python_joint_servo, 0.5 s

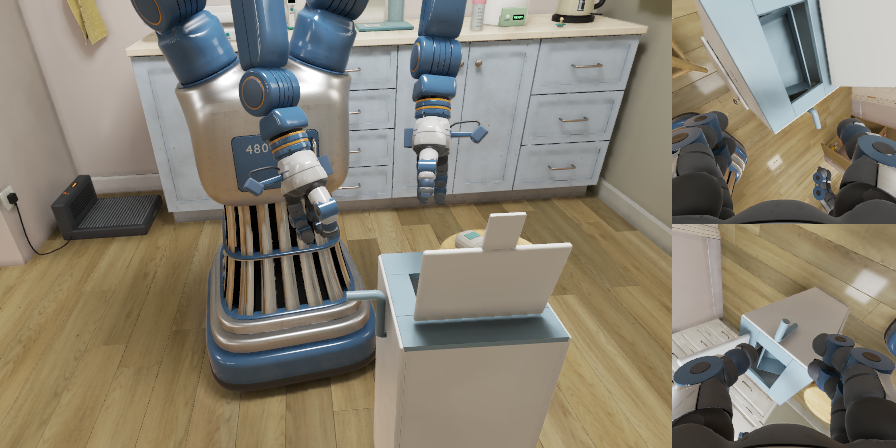R joints -40 64 -27 112 163 18 30, 509 33 656, 49 23 -84, -83 -17 -53, 50, tips 0 -37 116, 15 36 117, -15 36 117. L joints 11 40 -11 127 154 19 -24, 461 229 672, 49 -18 -85, 75 -42 51, 102, tips 0 63 116, 15 -62 118, -15 -62 118. Torso joints 17. Camera 1108 -65 1026, -84 17 -52, 21 98 -3
right.servo_j([-0.692, 1.121, -0.472, 1.953, 2.849, 0.318, 0.529])
right.gripper.move(0.050)
right.move_thumb(0.000, -0.037, 0.116)
right.move_index(0.015, 0.036, 0.117)
right.move_middle(-0.015, 0.036, 0.117)
left.servo_j([0.192, 0.695, -0.183, 2.221, 2.693, 0.331, -0.419])
left.gripper.move(0.102)
left.move_thumb(0.000, 0.063, 0.116)
left.move_index(0.015, -0.062, 0.118)
left.move_middle(-0.015, -0.062, 0.118)
torso.move(0.017)

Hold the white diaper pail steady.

right.servo_j([-0.863, 1.425, -0.612, 1.682, 2.826, 0.165, 1.158])
left.servo_j([-0.091, 0.933, -0.382, 2.067, 2.841, 0.299, -0.004])
left.move_index(0.015, -0.062, 0.117)
left.move_middle(-0.015, -0.062, 0.117)
